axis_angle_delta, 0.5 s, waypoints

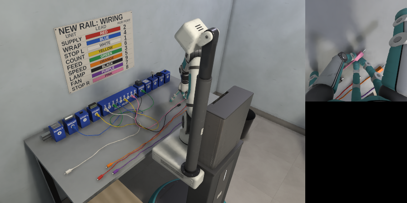R 394 -394 16, 0 -15 -99, -99 15 -2, 10, tips 0 -13 148, 113 -37 129, 8 11 148, -7 11 147, -113 -37 129. Base. Camera -408 811 969, 57 -60 -57, -72 -69 1

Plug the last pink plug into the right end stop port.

position: 0.0 0.0 2.9; gripper: 0.0; thumb: 0.0 0.7 -0.5; index: -1.1 0.4 0.9; middle: -0.4 -0.6 -0.5; ring: 0.2 -0.4 -0.4; little: 0.9 0.4 0.8
base: 0.0 0.0 0.0
